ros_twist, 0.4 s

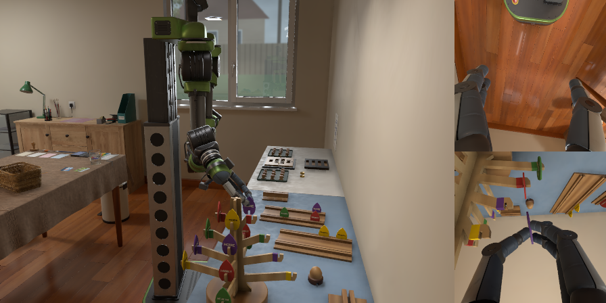R 280 -674 1022, 67 -9 -74, 12 99 -2, 0, tips 0 -6 144, 12 7 146, -12 7 146. L 16 421 887, 0 0 -100, -100 0 0, 126, tips 0 75 145, 12 -74 147, -12 -74 147. Base. Camera 273 -1616 1404, -5 97 -24, 100 5 0

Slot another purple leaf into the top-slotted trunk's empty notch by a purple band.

right_twist: {linear: {x: -0.022, y: -0.043, z: -0.008}, angular: {x: 0.00, y: 0.00, z: 0.00}}
right_gripper: {position: 0.000}
right_thumb: {thumb_x: 0.000, thumb_y: 0.000, thumb_z: 0.000}
right_index: {index_x: 0.000, index_y: 0.000, index_z: 0.000}
right_middle: {middle_x: 0.000, middle_y: 0.000, middle_z: 0.000}
left_twist: {linear: {x: 0.000, y: -0.001, z: 0.000}, angular: {x: 0.00, y: 0.00, z: 0.00}}
left_gripper: {position: 0.126}
left_thumb: {thumb_x: 0.000, thumb_y: 0.000, thumb_z: 0.000}
left_index: {index_x: 0.000, index_y: 0.000, index_z: 0.000}
left_middle: {middle_x: 0.000, middle_y: 0.000, middle_z: 0.000}
cmd_vel: {linear: {x: 0.000, y: 0.000}, angular: {z: 0.000}}
